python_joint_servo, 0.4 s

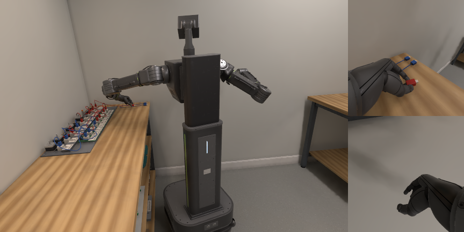R joints -49 37 61 133 68 -48 -58, 344 -496 138, 51 -52 -68, 78 61 12, 17, tips 13 19 104, 13 60 105, 5 36 62, -8 34 55, -18 33 50. L joints 67 59 -85 62 143 -65 -40, 528 318 40, -37 -54 -76, -83 56 0, 3, tips 13 -27 104, 13 -50 106, 5 -36 58, -8 -34 52, -17 -33 46. Torso joints 689. Base. Camera -1099 488 526, 89 -29 -36, -33 -94 -6
right.servo_j([-0.849, 0.650, 1.059, 2.321, 1.186, -0.840, -1.018])
right.gripper.move(0.017)
right.move_thumb(0.013, 0.019, 0.104)
right.move_index(0.013, 0.060, 0.105)
right.move_middle(0.005, 0.036, 0.062)
right.move_ring(-0.008, 0.034, 0.055)
right.move_little(-0.018, 0.033, 0.050)
left.servo_j([1.175, 1.033, -1.489, 1.080, 2.503, -1.134, -0.692])
left.gripper.move(0.003)
left.move_thumb(0.013, -0.027, 0.104)
left.move_index(0.013, -0.050, 0.106)
left.move_middle(0.005, -0.036, 0.058)
left.move_ring(-0.008, -0.034, 0.052)
left.move_little(-0.017, -0.033, 0.046)
torso.move(0.689)
base.move(0.000, 0.000, 0.000)

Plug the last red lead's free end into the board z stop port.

right.servo_j([-0.848, 0.651, 1.056, 2.319, 1.184, -0.839, -1.017])
right.gripper.move(0.016)
right.move_little(-0.017, 0.033, 0.049)
left.servo_j([1.193, 1.113, -1.500, 1.202, 2.509, -1.048, -0.609])
left.gripper.move(0.000)
left.move_thumb(0.013, -0.033, 0.103)
left.move_index(0.014, -0.044, 0.104)
left.move_middle(0.005, -0.036, 0.057)
left.move_ring(-0.009, -0.035, 0.051)
left.move_little(-0.017, -0.034, 0.046)
